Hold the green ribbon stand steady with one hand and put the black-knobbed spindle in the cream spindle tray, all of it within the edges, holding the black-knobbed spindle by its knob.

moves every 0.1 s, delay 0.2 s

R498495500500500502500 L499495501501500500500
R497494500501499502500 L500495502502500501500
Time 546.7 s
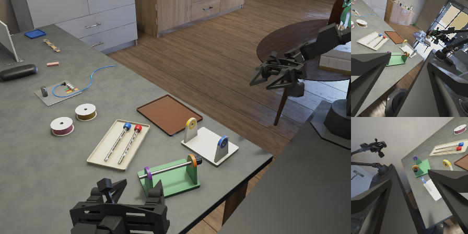C537 R559615445417526451460532586066 L485606342526529592595477480066

R494494498503498502500 L502496503502500502500
R487495493508496503500 L506499506502501506500
R477496487515492505500 L512503510502502510500
R466499479525486507500 L519509516502502515500
R454502472535480510500 L526515524501503520500
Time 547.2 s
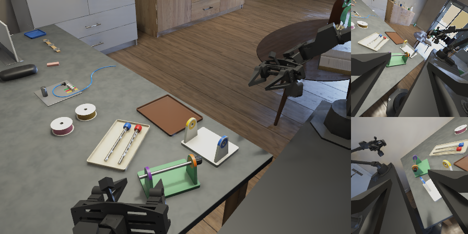C537 R557616444417527451458529586066 L486607343526530592596481480066

R446504466545475514500 L532518532500503526500
R442505463551471518500 L536519540499503530500
R442506463553468521500 L538520545498503536500
R443506464553466523500 L538520547497504541500
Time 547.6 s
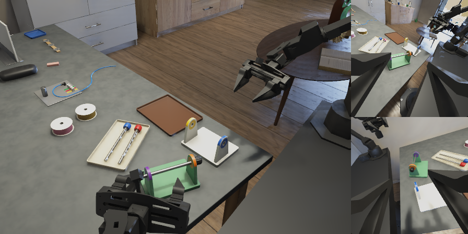C537 R545619436426540446439491579066 L494612350522536591597503476066

R444506465552464525500 L538521547495504544500
R445505465551462526500 L537521546495504546500
R446505465549461527500 L537521546495503546500
R447505465548459527500 L535521546495502544500
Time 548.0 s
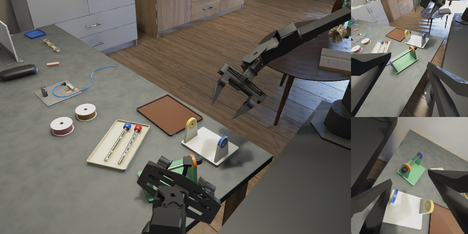C537 R528624425435555447425441531066 L506622364508548587585543469066

R447506466546458527500 L534522546494500540500
R446507465544457526500 L532522546493498536500
R446508465543456525500 L530522547493496532500
R446509464541456524500 L528522547493495527500
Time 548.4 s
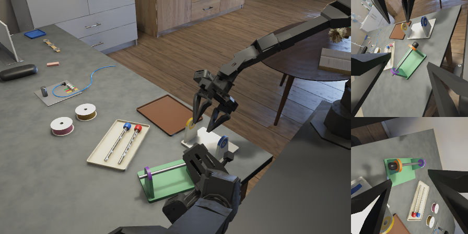C537 R513630415442565451446424464066 L516631377485555582554574461066

R449510464539456523500 L524523545493494523500
R452510465536458521500 L520522541493494519500
R457511469532462518500 L514519535494494515500
R462511473526468516500 L508515530495494512500
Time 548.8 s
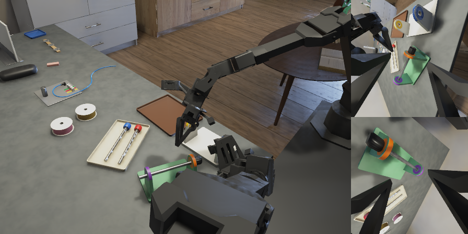C537 R497637404448573455492444418066 L523641390464555575531583454066

R468509478520475513500 L503510524497495509500
R476506483514482510500 L499505519498496506500
R483499487509488507500 L498501514499497504500
R488494491505492506500 L497497511
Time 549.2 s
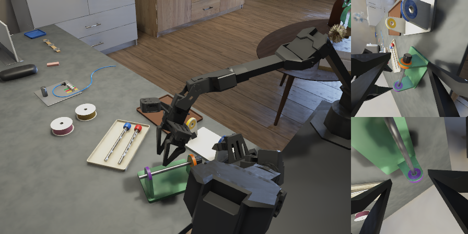C537 R487645397453578460528470409066 L525648398452555569522583449066

hold
hold
hold
hold
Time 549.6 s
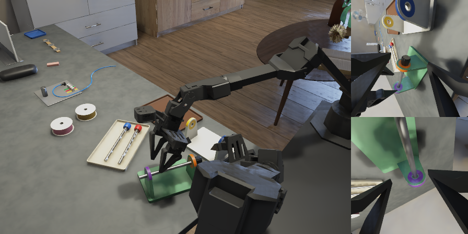C537 R484648396454580461536477410066 L525651400449555567521583448066

R495483495 L499491506502499500484
R494483493499499504500 L498491506
R491484490498499506500 L494492508
R488486486496500508500 L490494511
R484491482495500509500 L485496514
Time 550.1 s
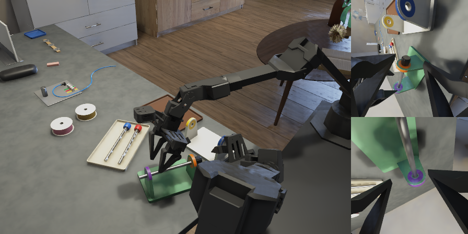C537 R484648395454580461536477410066 L525651400449555566521583448050

R482496480495500509500 L483499515
R483499482495500508500 L484498514
R486498485496500507500 L487498512
R489494489 L492496509503500499500
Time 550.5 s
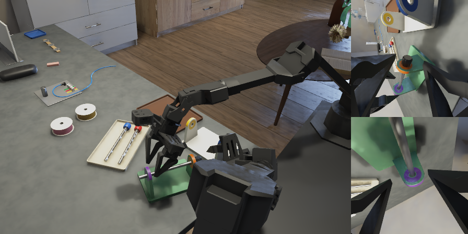C537 R481649393450576459537476410066 L521652402448555566521583448050

R491489491
L498494505
hold
hold
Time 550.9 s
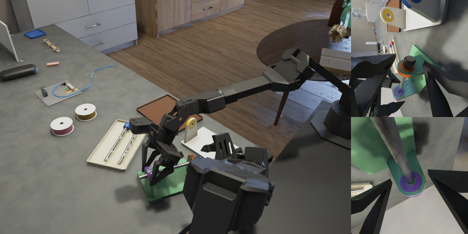C537 R478654390448574458537475410066 L518653404449554566521583448050

hold
R496483495499499504460 L498495503
R496483495499499504460 L496496503
R496483495499499504460 L492499503
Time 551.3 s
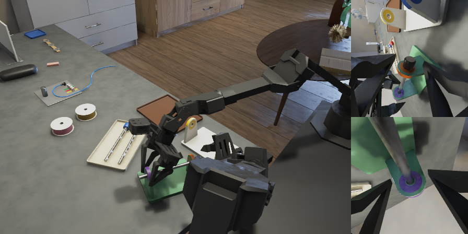C537 R478654390447574458537475411066 L518653405449554567521583448050

R497484495498500504490 L487503503501499500500
R497484495498500504490 L485505504
R497484495498500504490 L484505504500500501500
L488502504
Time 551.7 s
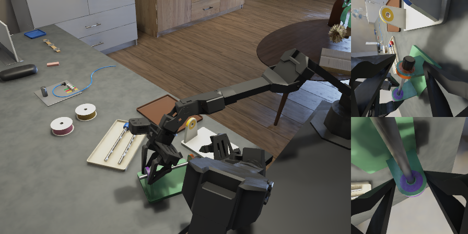C537 R477653390447573457537475411050 L516655405449554567521583449050

L492499503
hold
hold
hold
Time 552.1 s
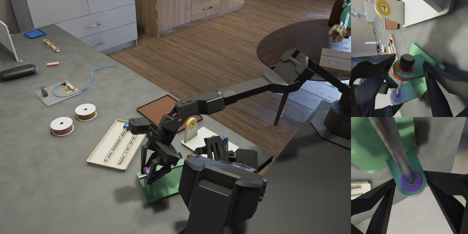C537 R477653390446573457537475411050 L513657405449555566521583448050

L497492504502499499460
L495490505502499499460
L495490506502499499467
hold
hold
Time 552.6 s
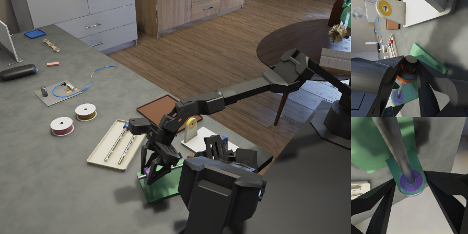C537 R477653389446573457538475411050 L513656406449554567520583448023

hold
L499492506502500499500
L502492508
L511491511
L522490514
L536490518503501499500
L548489521503502498500
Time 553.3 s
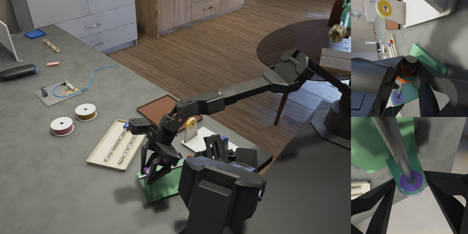C537 R477653390446573457538476411050 L513656406448555566521583448023

L554487523504503497500
L557486524504503496500
L559483523504503495500
L559481522504503494500
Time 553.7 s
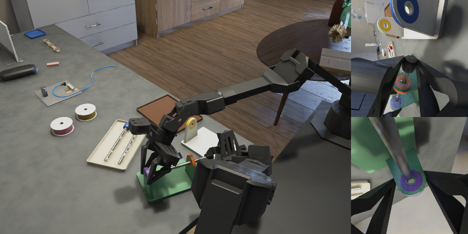C537 R477653390446573457538476411050 L524656411449555567521583448023

L558479520505503494500
L556479519505503495500
L551481517504502496500
L544482513503501497500
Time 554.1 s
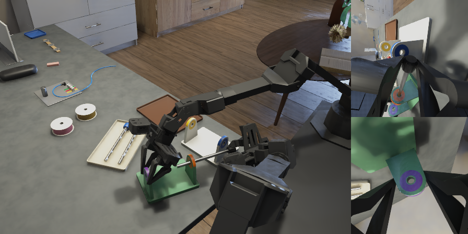C537 R477653390446573457538476411050 L540655417454556569524583449023

L533480501502499498500
L522477487501497498500
L509477471500496499500
L497479458499496499500
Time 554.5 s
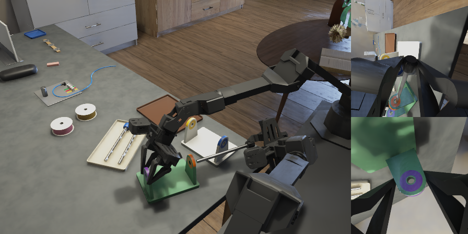C537 R477653390446573457538476411050 L554653421456556570525582449023

L485476447500497499500
L475474442501500500500
L466475441502504500500
L459478443503508500500
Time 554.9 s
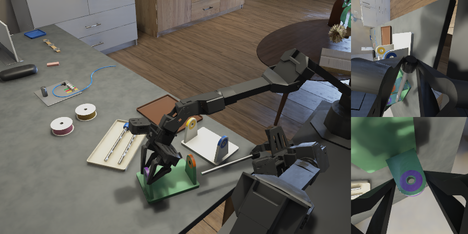C537 R477653390446573457538476411050 L554654409452559565527580447023

L451480448503511500500
L444483454502514500500
L439485460501517500500
L434486465500518500500
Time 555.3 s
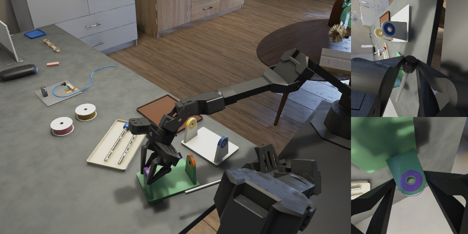C537 R477653390446573457538476411050 L544653392453559566524580445023

L432487470499520500500
L431489473496522501500
L430493477493523503500
L429497479490523504500
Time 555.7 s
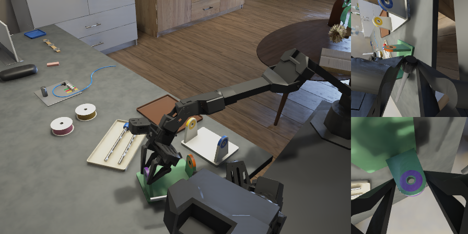C537 R477653390446573457538476411050 L522652377467560572512579440023

L429499482488523504500
L430498486488523503500
L430492498492524501500
L431486509497526500500
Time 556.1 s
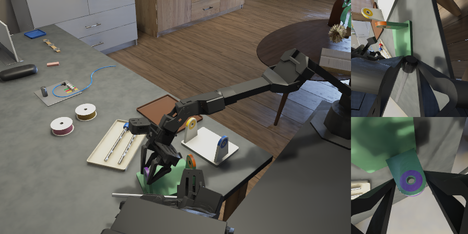C537 R477653390446573457538476411050 L500653370482568571494571430023

L433483522501529500500
L433484533504532501500
L437490540504534502500
L440494545502536503500
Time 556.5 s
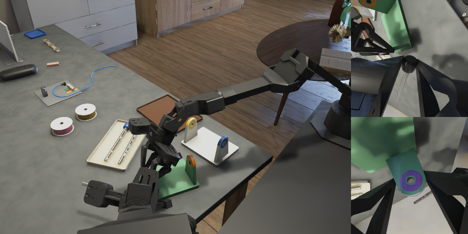C537 R477653390446573457538476411050 L481653368498575566475564427023

L445495549500538507500
L450495551497538511500
L454494551495538517500
L458495552494536521500
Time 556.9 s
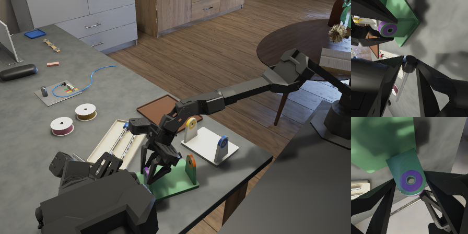C537 R477653390446573457538476411050 L460652381524575562447564444023

L462495550493532525500
L468496549493530528500
L476496547494529531500
L482496545495528532500
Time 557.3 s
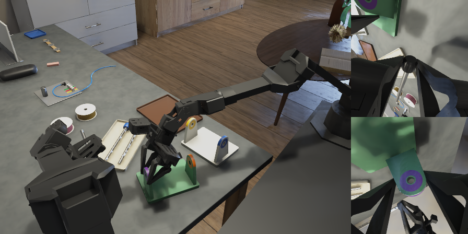C537 R477653390446573457538476411050 L446654395531584544419548466023

L486497543496527533500
L489497543498527533500
L491496542499526533500
L493495540500525531500
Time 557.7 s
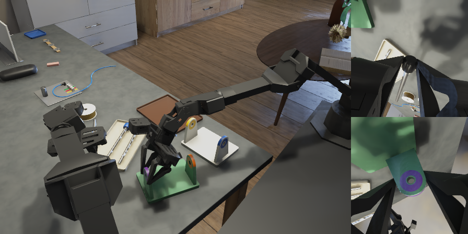C537 R477653390446573457538476411050 L439657408514595528402517491023

L494493536501521528500
L495492531501516523500
L496489524502511517500
L497487517503507511500
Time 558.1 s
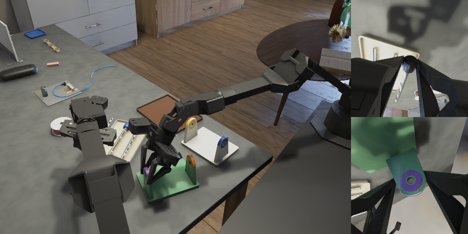C537 R477653390446573457538476411050 L437661418490597523403485518023

L497485512503504507500
hold
L498484508
hold
